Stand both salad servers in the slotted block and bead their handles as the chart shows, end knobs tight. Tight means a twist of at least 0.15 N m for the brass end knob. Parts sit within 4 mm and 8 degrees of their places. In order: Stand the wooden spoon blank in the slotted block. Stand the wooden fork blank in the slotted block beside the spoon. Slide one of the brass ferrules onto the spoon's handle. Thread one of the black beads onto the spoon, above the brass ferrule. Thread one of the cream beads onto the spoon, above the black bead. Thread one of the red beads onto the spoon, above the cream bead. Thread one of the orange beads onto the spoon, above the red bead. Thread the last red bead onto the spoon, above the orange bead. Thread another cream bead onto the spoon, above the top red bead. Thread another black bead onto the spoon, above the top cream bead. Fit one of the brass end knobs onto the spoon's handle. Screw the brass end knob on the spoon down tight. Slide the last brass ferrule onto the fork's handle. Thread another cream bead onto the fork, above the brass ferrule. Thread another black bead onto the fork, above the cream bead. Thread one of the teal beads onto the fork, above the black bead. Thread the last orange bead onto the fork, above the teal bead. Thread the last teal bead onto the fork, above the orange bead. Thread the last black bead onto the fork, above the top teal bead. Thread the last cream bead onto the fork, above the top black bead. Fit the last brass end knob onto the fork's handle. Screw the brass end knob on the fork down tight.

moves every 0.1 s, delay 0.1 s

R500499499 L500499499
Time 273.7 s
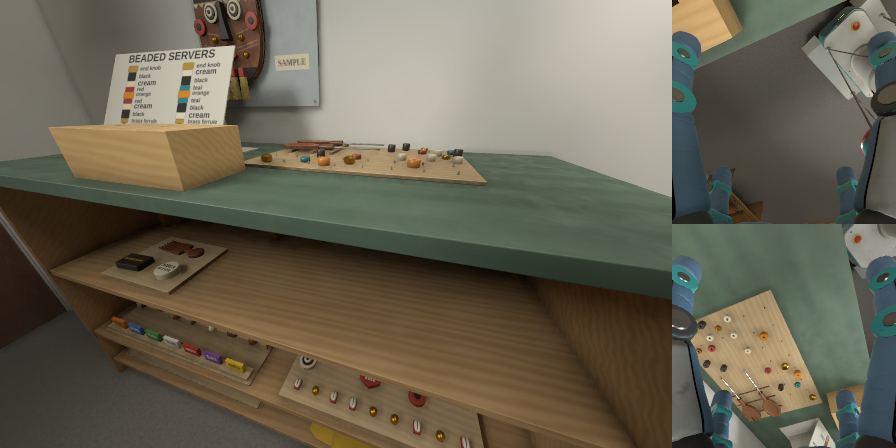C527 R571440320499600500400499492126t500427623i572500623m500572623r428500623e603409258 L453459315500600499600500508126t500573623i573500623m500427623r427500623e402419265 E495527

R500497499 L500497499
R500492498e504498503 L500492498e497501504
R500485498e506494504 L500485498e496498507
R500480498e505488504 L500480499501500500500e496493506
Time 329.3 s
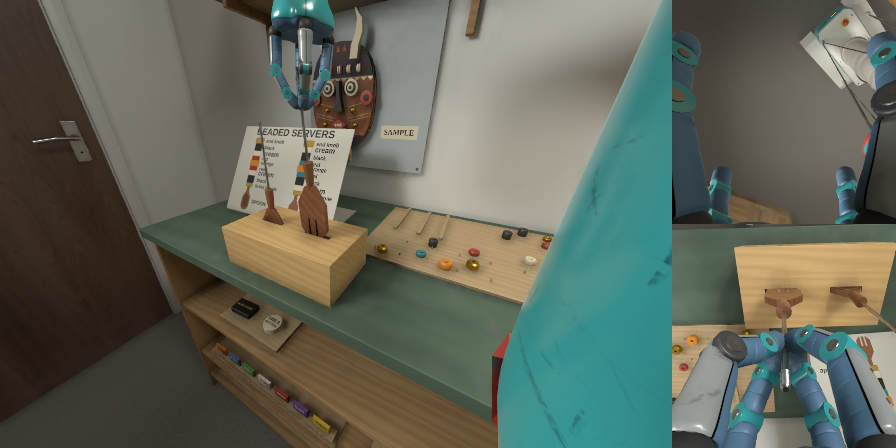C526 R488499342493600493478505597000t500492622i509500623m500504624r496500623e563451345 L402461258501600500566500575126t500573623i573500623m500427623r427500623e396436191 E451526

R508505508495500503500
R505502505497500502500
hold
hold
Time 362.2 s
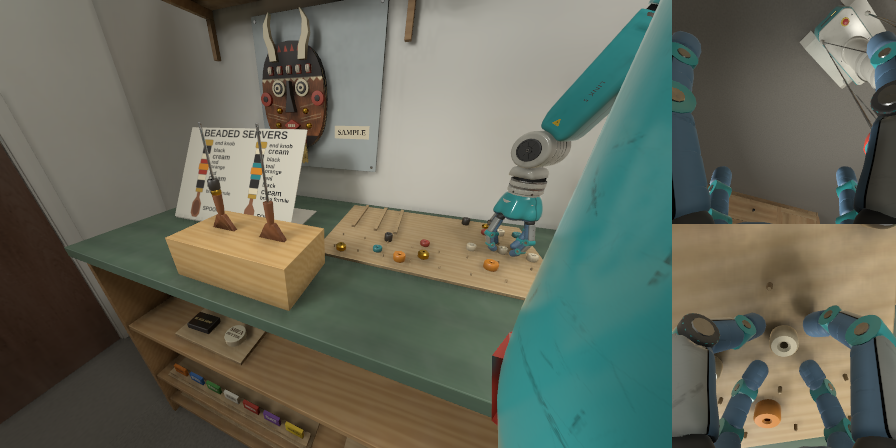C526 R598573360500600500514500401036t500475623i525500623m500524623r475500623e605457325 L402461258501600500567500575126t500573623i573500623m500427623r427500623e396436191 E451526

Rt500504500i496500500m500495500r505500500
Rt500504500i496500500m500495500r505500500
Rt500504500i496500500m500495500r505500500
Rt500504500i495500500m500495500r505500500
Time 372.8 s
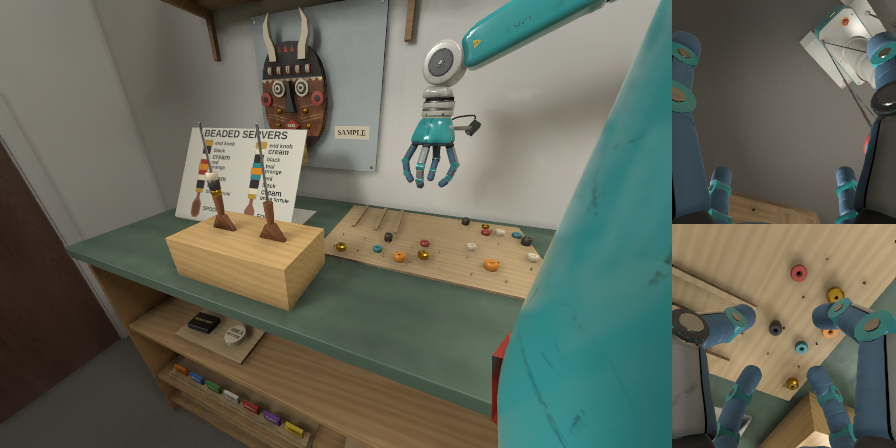C526 R554538374500600500434501425055t500466623i534500623m500534623r466500624e601454328 L402461258501600500567500575126t500573623i573500623m500427623r427500623e396436191 E451526

R555528510500527500500
R555528510500527500500
R552525510500525500500
R547523509500523500500
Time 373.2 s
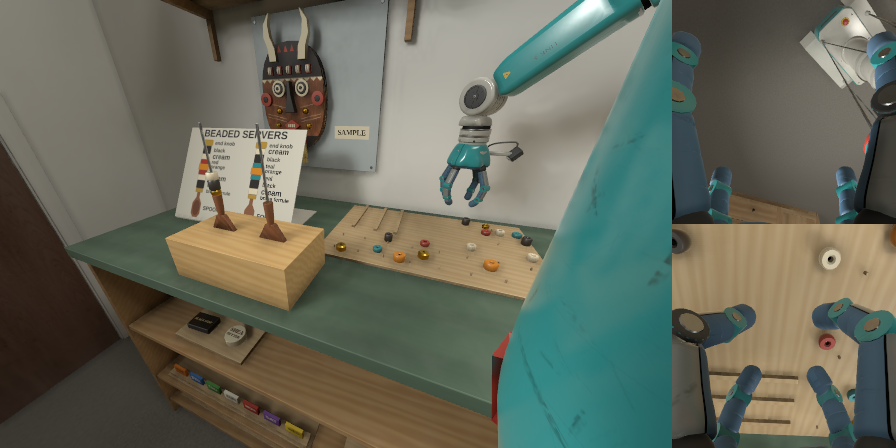C526 R578551379500600500409500458055t500466623i534500623m500534623r466500624e603454326 L402461258501600500567500575126t500573623i573500623m500427623r427500623e396436191 E451526

R540520507501520500500
R534516506501517500500
R528513505500514500500
R521510504500510500500
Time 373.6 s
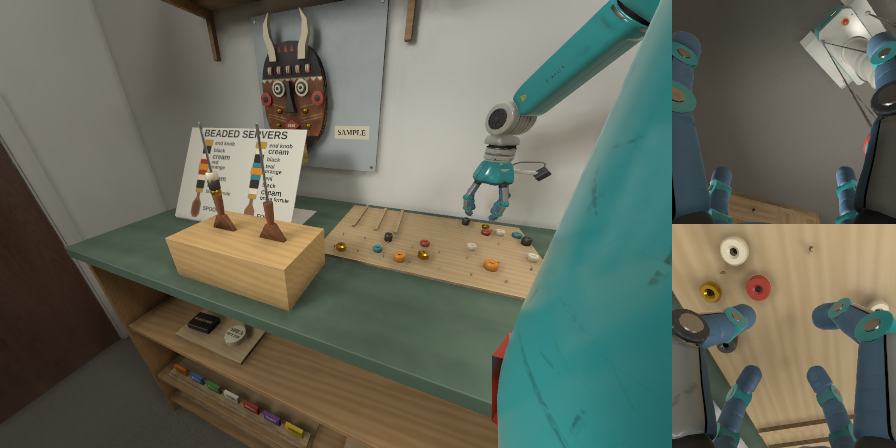C526 R596560382500600501401500488055t500466623i534500623m500534623r466500624e602458328 L402461258501600500567500575126t500573623i573500623m500427623r427500623e395436191 E451526

R514506502500507500500
hold
hold
R500499500
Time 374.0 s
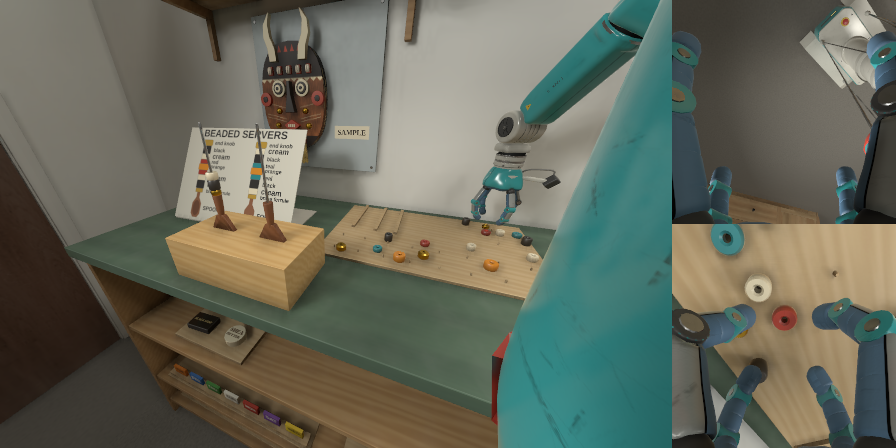C526 R603563384500600500400500499055t500466623i534500623m500534623r466500624e601461330 L402461258501600500567500575126t500573623i573500623m500427623r427500623e395436191 E451526

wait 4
R500499499
hold
hold
R500505500t500504500i495500500m500496500r505500500
R500512500t500505500m500495500r506500500
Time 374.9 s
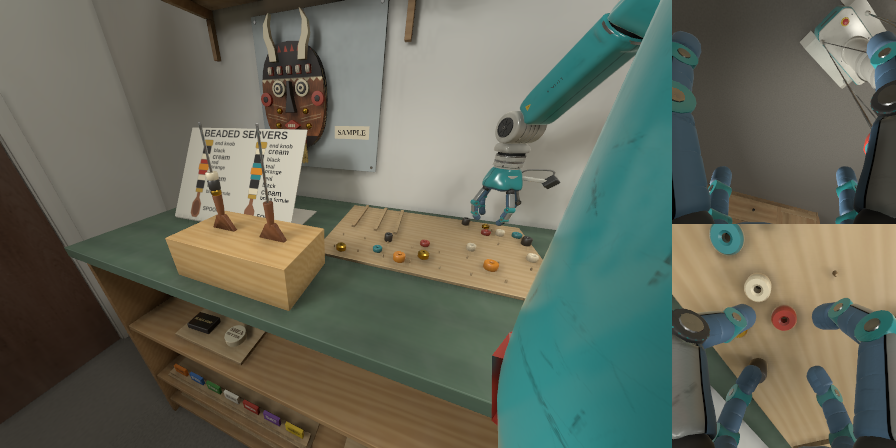C526 R603563384500600501400500499055t500466623i534500623m500534623r466500624e601461330 L402461258501600500567500575126t500573623i573500623m500427623r427500623e396436191 E451526

R500516500t500505500i495500500m500495500r506500500
R501517500t500505500i494500500m500495500r506500500
R501515499t500505500i495500500m500495500r506500500
R500512499t500505500i494500500m500495500r506500500
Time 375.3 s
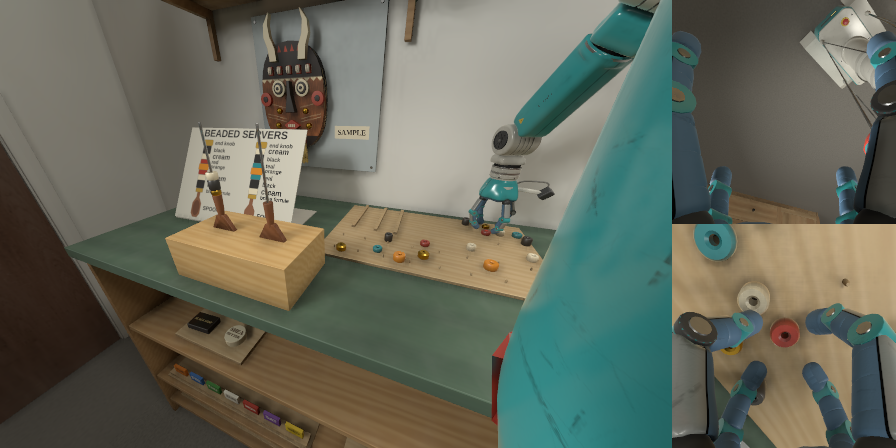C526 R603571384500600500400500499042t500473623i528500623m500528623r473500624e599465333 L402461258501600500567500575126t500573623i573500623m500427623r427500623e396436191 E451526

R499511499t500504501i494500500m500495500r506500500
R497513499t500503501i494500500m500495500r506500500
Rt500502501i494500500m500495500r506500499
Rt500501502i494500500m500495500r506500500
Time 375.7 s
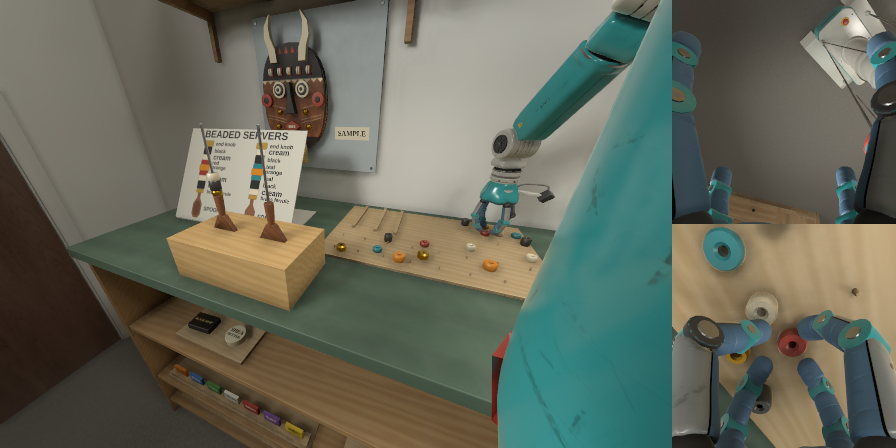C526 R605571385502600501400502499030t500479621i521500623m500523623r480500624e599466334 L402462258501600500567499575126t500573623i573500623m500427623r427500623e396436192 E451526

Ri494500500m500495500r506500500
Ri494500500m500495500r505500500
Rt500501502i494500500m500494500r506500500
Rt500505500i499500500m500495500r501500500
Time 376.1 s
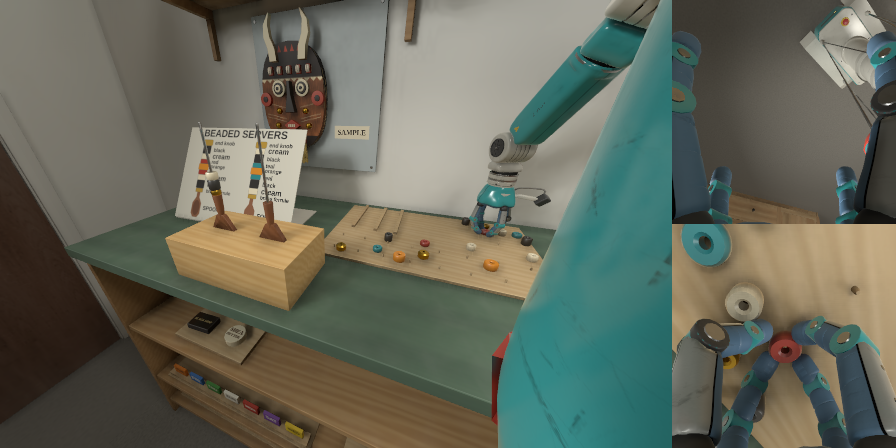C526 R603574384501600500400501499023t500480623i516500624m500517624r485500624e598468334 L402461258501600500567500575126t500573623i573500623m500427623r427500623e396436191 E451526

Rt500506500i499500499
Rt500506500m500499499
Rt500502499i494500498m500495498r506500498
R500500499t500504497i488500495m500490495r511500495
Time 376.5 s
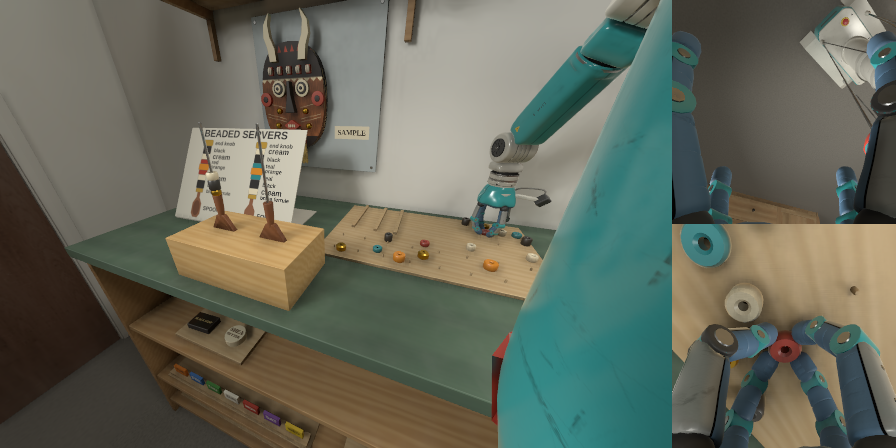C526 R603574384500600501400500499018t500485624i517500624m500516624r485500624e598468334 L402461258501600500567500575126t500573623i573500623m500427623r427500623e396436191 E451526

R500499499t500505497i487500495m500488495r512500495
R500493499t500505497
R499485499i489500495r511500495
R496476499
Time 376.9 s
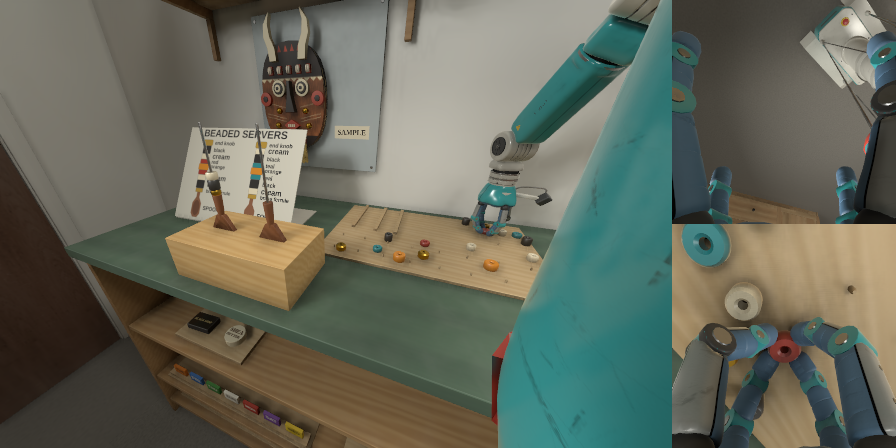C526 R603572384500600500400500499017t500485623i516500624m500515624r486500624e599467334 L402461258501600500567500575126t500573623i573500623m500427623r427500623e395436191 E451526

R492471498500499500500m500490495
R486472497499495500500
R479475496499489500500
R469477494500482500500
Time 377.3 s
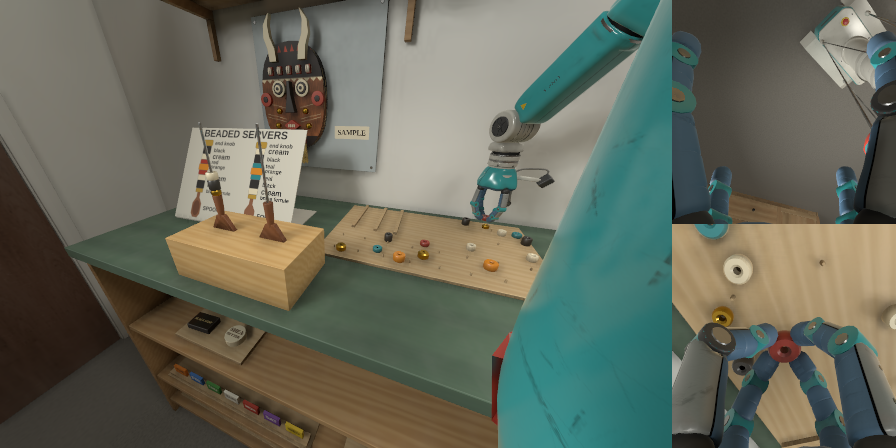C526 R598562383500600500400500493017t500484623i516500624m500515623r486500624e601460330 L402461258501600500567500575126t500573623i573500623m500427623r427500623e396436191 E451526

R461476492500475500500
R453474490500471500500
R448471490500471501500
R445470489500471501500
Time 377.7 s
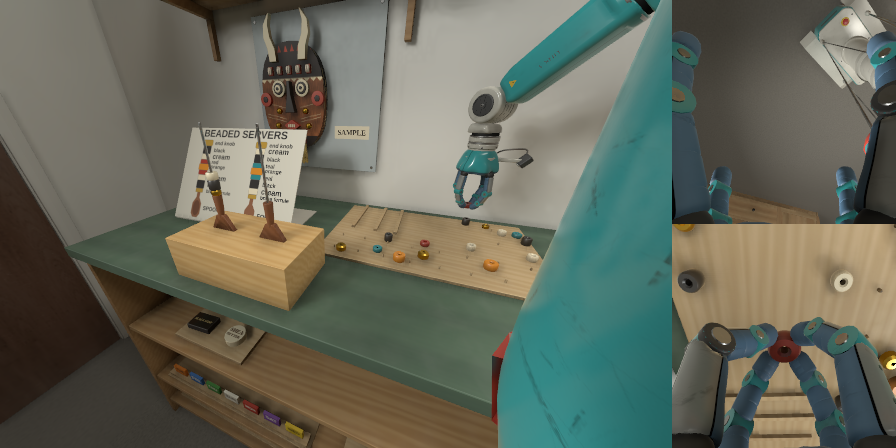C526 R579551379500600500410500457017t500484623i516500624m500515623r486500624e603455326 L402461258501600500567500575126t500573623i573500623m500427623r427500623e395436191 E451526

R445470489500471500500
R445470489500470500500
R445470489499471501500
R445470489499471501500
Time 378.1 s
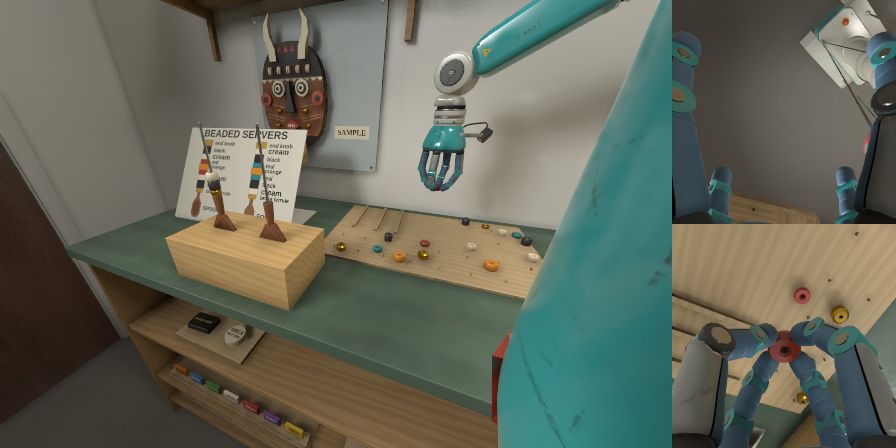C526 R555538375500600500437500422017t500484623i516500624m500515623r486500624e602454327 L402461258501600500567500575126t500573623i573500623m500427623r427500623e396436191 E451526

R445470490500471500500
R445470489500470500500
R445470489500470500500e472505520
R445470489500471501500
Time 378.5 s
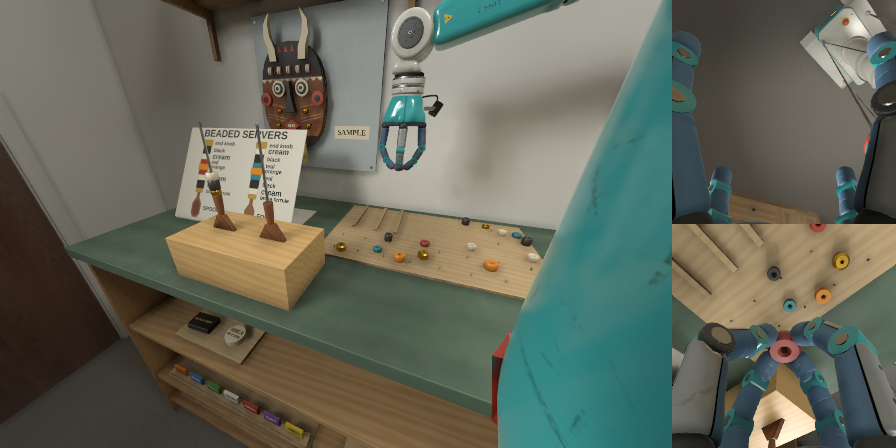C526 R528524370500600500482500402017t500484623i516500624m500515623r486500624e591457337 L402461258501600500567500575126t500573623i573500623m500427623r427500623e395436191 E451526

R445469489500471501500
R445470489499471500500
R446470490500471500500
R453474491500469500500
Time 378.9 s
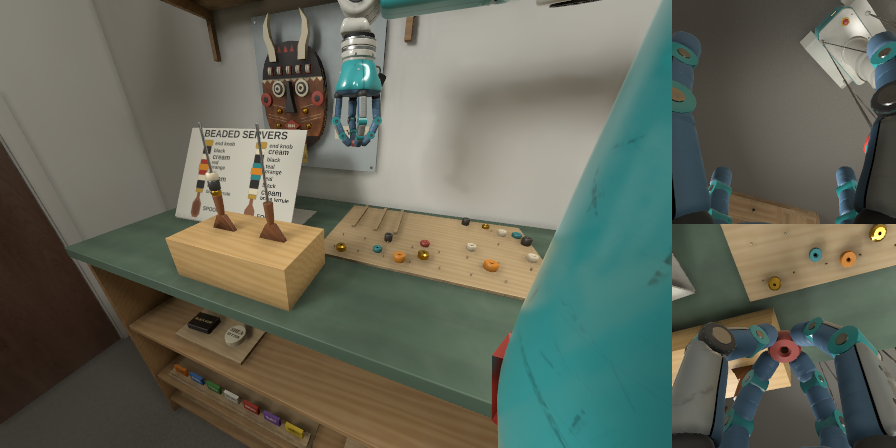C526 R503512366500600499526499403017t500485623i516500624m500515623r486500624e573459345 L402461258501600500567500575126t500573623i573500623m500427623r427500623e396436191 E451526

R463479491500467500500
R470484493500466501500
R471485494500467501500e472497503
R460483492500472500500e459496502
